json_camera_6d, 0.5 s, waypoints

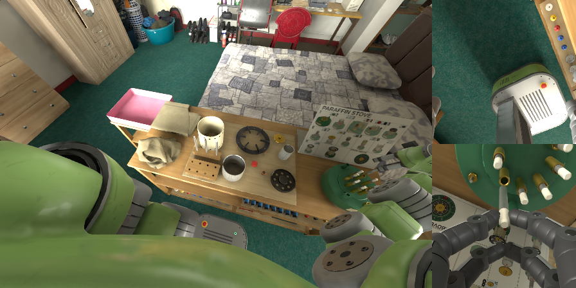R 706 84 619, -5 35 94, -97 22 -14, 4, tips 18 -9 146, 18 11 146, -18 5 145, -18 -5 145. L -496 290 682, 0 53 85, 70 -60 38, 126, tips 18 74 147, 18 -74 147, -18 -74 147, -18 74 147. Base. Camera 791, 0 -53 -85
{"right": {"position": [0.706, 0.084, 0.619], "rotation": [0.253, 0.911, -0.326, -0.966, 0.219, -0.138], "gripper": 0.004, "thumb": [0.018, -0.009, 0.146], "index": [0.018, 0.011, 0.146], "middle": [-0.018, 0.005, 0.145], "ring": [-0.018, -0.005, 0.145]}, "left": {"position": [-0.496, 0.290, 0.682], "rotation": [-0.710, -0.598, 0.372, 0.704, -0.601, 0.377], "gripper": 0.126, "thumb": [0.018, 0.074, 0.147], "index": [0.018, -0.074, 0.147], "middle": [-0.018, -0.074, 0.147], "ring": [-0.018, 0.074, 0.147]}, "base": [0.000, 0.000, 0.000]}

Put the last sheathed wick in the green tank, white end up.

{"right": {"position": [0.704, 0.092, 0.627], "rotation": [0.253, 0.911, -0.326, -0.966, 0.218, -0.139], "gripper": 0.000, "thumb": [0.018, 0.002, 0.141], "index": [0.018, -0.007, 0.139], "middle": [-0.018, -0.008, 0.138], "ring": [-0.018, 0.008, 0.138]}, "left": {"position": [-0.496, 0.290, 0.682], "rotation": [-0.710, -0.598, 0.373, 0.704, -0.602, 0.376], "gripper": 0.126, "thumb": [0.018, 0.074, 0.147], "index": [0.018, -0.074, 0.147], "middle": [-0.018, -0.074, 0.147], "ring": [-0.018, 0.074, 0.147]}, "base": [0.000, 0.000, 0.000]}
